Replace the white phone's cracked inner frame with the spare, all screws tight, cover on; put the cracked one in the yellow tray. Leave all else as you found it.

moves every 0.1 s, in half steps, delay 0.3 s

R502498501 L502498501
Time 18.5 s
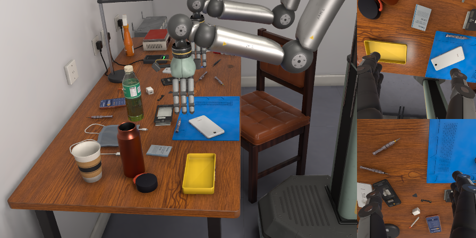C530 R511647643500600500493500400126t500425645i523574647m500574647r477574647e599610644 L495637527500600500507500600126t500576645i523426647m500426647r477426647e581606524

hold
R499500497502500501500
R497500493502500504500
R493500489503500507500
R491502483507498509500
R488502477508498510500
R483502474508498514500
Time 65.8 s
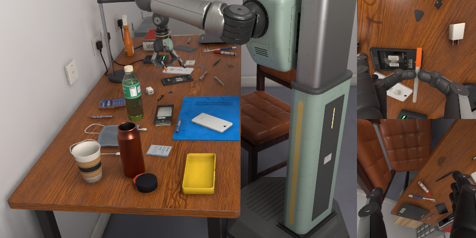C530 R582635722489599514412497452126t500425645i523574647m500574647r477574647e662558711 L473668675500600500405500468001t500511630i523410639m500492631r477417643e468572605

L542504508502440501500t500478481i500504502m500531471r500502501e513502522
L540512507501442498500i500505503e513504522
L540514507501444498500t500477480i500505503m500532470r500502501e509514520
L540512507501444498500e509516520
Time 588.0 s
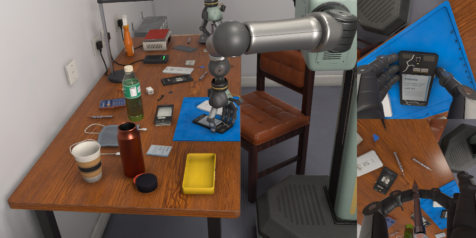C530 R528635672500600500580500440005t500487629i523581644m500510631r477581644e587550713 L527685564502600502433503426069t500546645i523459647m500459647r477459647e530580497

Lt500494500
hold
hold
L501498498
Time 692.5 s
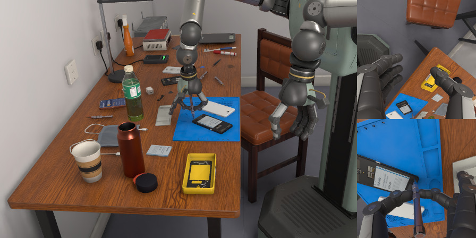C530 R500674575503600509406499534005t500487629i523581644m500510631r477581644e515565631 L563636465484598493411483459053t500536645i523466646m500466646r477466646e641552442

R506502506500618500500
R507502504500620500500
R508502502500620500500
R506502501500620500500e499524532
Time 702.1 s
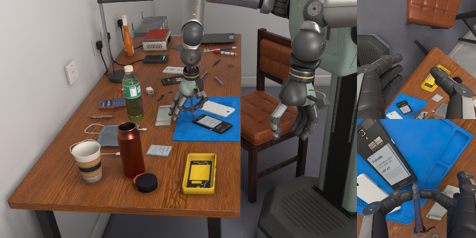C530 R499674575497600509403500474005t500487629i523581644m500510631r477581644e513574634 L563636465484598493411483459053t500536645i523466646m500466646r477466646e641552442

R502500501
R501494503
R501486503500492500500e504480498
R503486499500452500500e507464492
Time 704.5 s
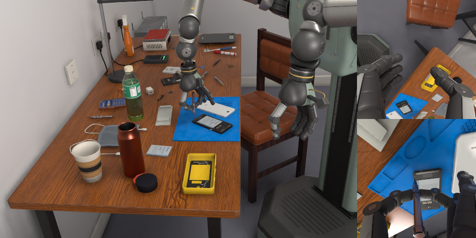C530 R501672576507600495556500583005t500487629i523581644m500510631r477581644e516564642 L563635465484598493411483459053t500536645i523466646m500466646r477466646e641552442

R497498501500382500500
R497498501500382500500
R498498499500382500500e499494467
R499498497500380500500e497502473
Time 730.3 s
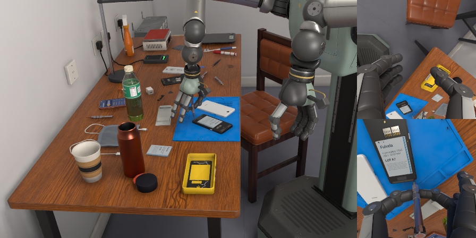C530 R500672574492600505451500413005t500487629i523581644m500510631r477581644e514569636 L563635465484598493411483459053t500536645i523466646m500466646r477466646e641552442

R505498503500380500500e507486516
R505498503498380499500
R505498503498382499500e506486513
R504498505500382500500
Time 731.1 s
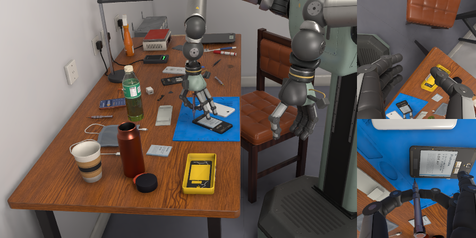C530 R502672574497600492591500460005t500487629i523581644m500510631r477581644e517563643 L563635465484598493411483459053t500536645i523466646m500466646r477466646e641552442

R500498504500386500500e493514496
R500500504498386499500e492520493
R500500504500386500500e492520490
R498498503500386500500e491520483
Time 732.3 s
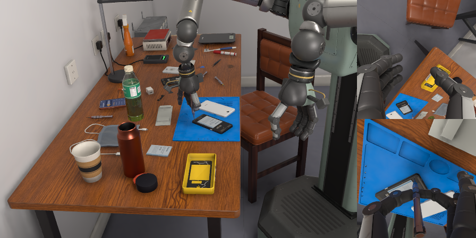C530 R500672576506600506433500574005t500487629i523581644m500510631r477581644e515566634 L563636465484598493411483459053t500536645i523466646m500466646r477466646e641552442

R502498501500464500500
hold
hold
R502508501
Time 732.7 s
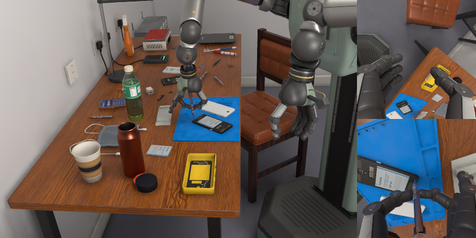C530 R500672575502600509403499523005t500487629i523581644m500510631r477581644e515563631 L563636464484598493411483459053t500536645i523466646m500466646r477466646e641552442

R502516501
R502512501
R502502501498508499500
R502502504498548499500
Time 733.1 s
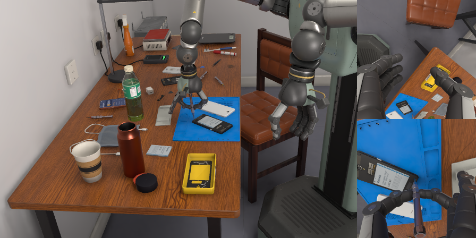C530 R500673575502600509403500523005t500487629i523581644m500510631r477581644e515564631 L563635465484598493411483459053t500536645i523466646m500466646r477466646e641552442

R504502505500590500500
R504502505500608500500
R504502505500614500500
R505502503500614500500e496526526
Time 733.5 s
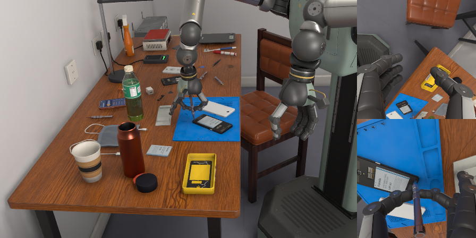C530 R500674575504600507411500545005t500487629i523581644m500510631r477581644e514567633 L563636465484598493411483459053t500536645i523466646m500466646r477466646e641552442

R507504504500614500500
R508504502500614500500
R506502501500616500500
R504504500500616500500e501522526
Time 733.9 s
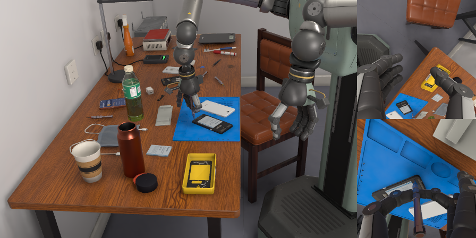C530 R501674576508600501484500599005t500487629i523581644m500510631r477581644e514572640 L563635465484598493411483459053t500536645i523466646m500466646r477466646e641552442

R505504499500614500500
R505502499500614500500
R504502500500614500500
R504504498500614500500e500518512
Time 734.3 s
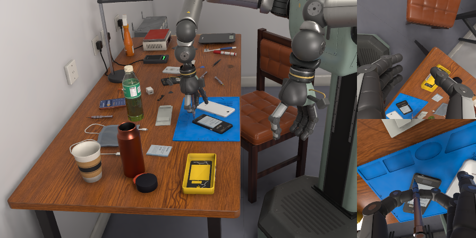C530 R501674575506600495555501583005t500487629i523581644m500510631r477581644e514577646 L563635465484598493411483459053t500536645i523466646m500466646r477466646e641552442

R504504498500614500500
R504502498501616498500
R501504498499614497500e498494487
R501504498500614500500
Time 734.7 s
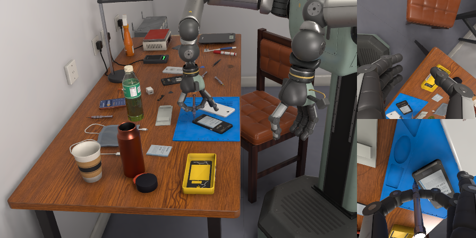C530 R502674574499600491600501503005t500487629i523581644m500510631r477581644e514581649 L563636465484598493411483459053t500536645i523466646m500466646r477466646e641552442

R500502500500614500500e496498479
R498504499500614500500e495490476
R497504501500614500500e496480467
R499502502500616500500e497478466
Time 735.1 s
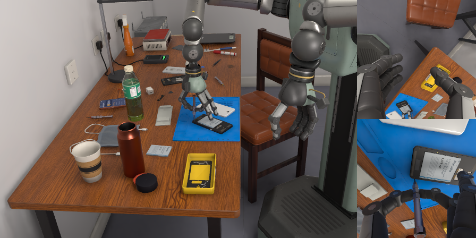C530 R501674574493600494568500427005t500487629i523581644m500510631r477581644e514580647 L563636465484598493411483459053t500536645i523466646m500466646r477466646e641552442

R499502502500616500500e498474464
R498502503500616500500e498486468
R497502505500614500500e500486469
R497502505500614500500e499492474
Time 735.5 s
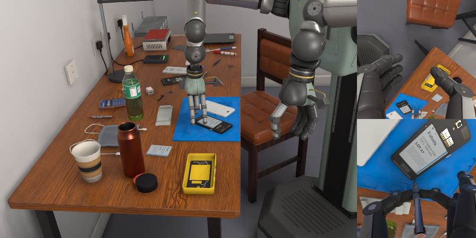C530 R501674573491600500501500400005t500487629i523581644m500510631r477581644e513575640 L563636465484598493411483459053t500536645i523466646m500466646r477466646e641552442

R499502506500608500500
R500502504500568500500
R500504504500524500500
hold
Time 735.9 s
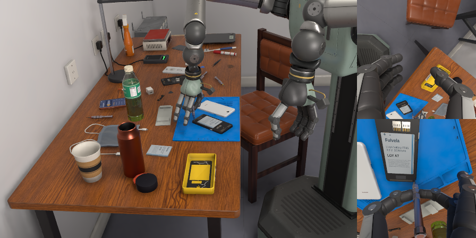C530 R500674574494600506426500433005t500487629i523581644m500510631r477581644e513573636 L563636465484598493411483459053t500536645i523466646m500466646r477466646e641552442

R502502504500502500500
hold
hold
R501494503e502484492
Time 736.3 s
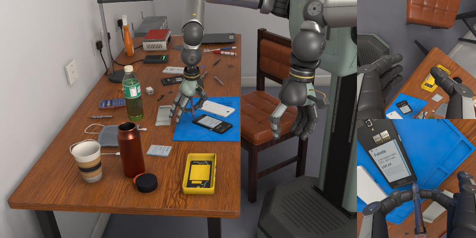C530 R500674574495600507414500449005t500487629i523581644m500510631r477581644e513574636 L563635465484598493411483459053t500536645i523466646m500466646r477466646e641552442

R501486503500492500500e505472491
R503488499500450500500e507468492
R504494500500406500500e505480503
R504496500500384500500
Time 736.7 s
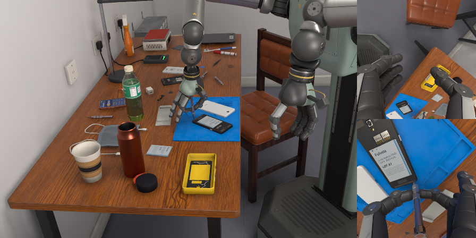C530 R499673574495600507415500447005t500487629i523581644m500510631r477581644e513571635 L563636465484598493411483459053t500536645i523466646m500466646r477466646e641552442

R504498500500382500500
R504498500500380500500
R506498501498382499500e507488520
R506498501498382499500
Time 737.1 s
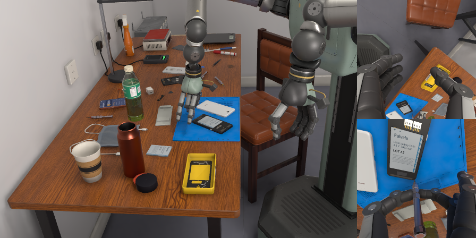C530 R500672574491600502478500402005t500487629i523581644m500510631r477581644e514567638 L563635465484598493411483459053t500536645i523466646m500466646r477466646e641552442

R505498503500380500500e506486513
R504500505500380500500
R502498504500382500500e506486506
R503500507500382500500
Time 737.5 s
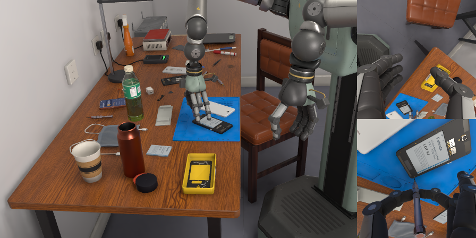C530 R501672574493600495563500422005t500487629i523581644m500510631r477581644e516564642 L563635465484598493411483459053t500536645i523466646m500466646r477466646e641552442

R501498505500382500500e505484496
R501498505498382499500
R500498504498388499500e499496490
R500498504499428502500
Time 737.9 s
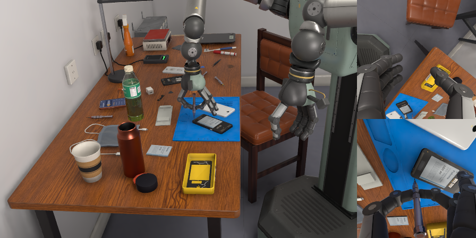C530 R502672574500600492600500499005t500487629i523581644m500510631r477581644e517561643 L563636465484598493411483459053t500536645i523466646m500466646r477466646e641552442

hold
R503498502500496500500
hold
R502500501
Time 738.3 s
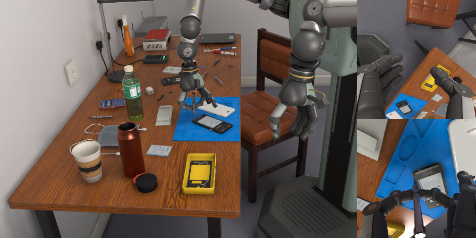C530 R501672575504600492586501551005t500487629i523581644m500510631r477581644e517560642 L563636465484598493411483459053t500536645i523466646m500466646r477466646e641552442

hold
hold
R502508501e493518503
R502516504e491528504
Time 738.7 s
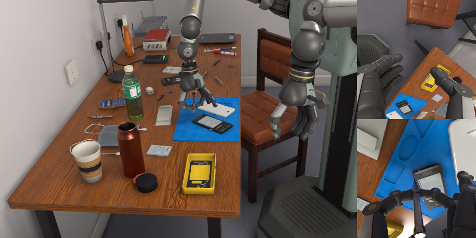C530 R502672575504600492586500551005t500487629i523581644m500510631r477581644e517560642 L563636465484598493411483459053t500536645i523466646m500466646r477466646e641552442

Re493522503
R502502501500506500500e495520509
R501504498500538500500e493538517
R501504498500572500500
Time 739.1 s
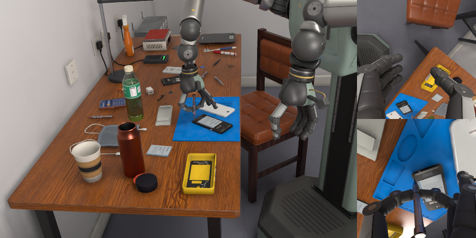C530 R502674575504600492586500551005t500487629i523581644m500510631r477581644e516564643 L563635465484598493411483459053t500536645i523466646m500466646r477466646e641552442

R502502501500588500500
R503504499500592500500
R501504498500594500500
R501504498500594500500e495512492
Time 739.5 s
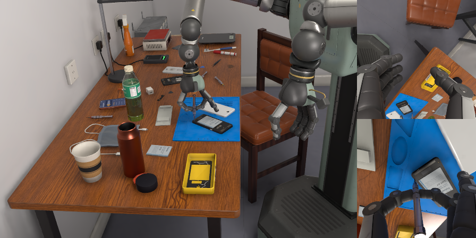C530 R502674575501600491600500510005t500487629i523581644m500510631r477581644e516570647 L563635465484598493411483459053t500536645i523466646m500466646r477466646e641552442

R501504498500592500500
R500504500500586500500
R500504500500556500500
hold
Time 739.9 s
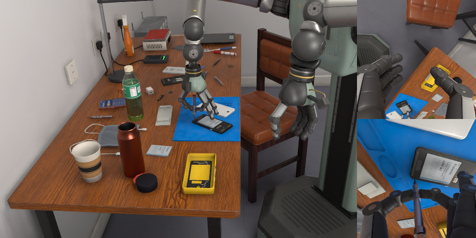C530 R501674574494600492583500444005t500487629i523581644m500510631r477581644e515573646 L563635465484598493411483459053t500536645i523466646m500466646r477466646e641552442

hold
hold
hold
R502494501
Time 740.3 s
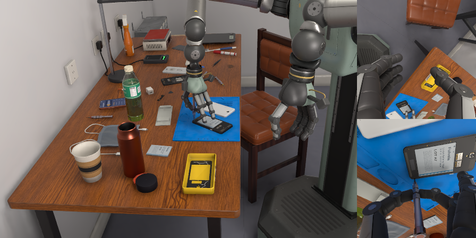C530 R501674574493600494567500426005t500487629i523581644m500510631r477581644e514574646 L563636465484598493411483459053t500536645i523466646m500466646r477466646e641552442

R502486501
hold
R502492501
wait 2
R501510503
